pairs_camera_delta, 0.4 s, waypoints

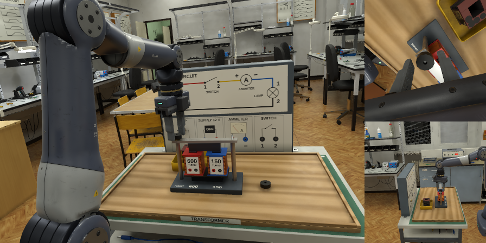R -17 37 814, 10 96 27, 57 -28 77, 43. Camera 1294, -10 -96 -27

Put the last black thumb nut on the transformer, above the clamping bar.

position x=+34 y=-47 z=-26 rotation rx=+0.0 ry=-0.2 rz=+0.0 grip=+7
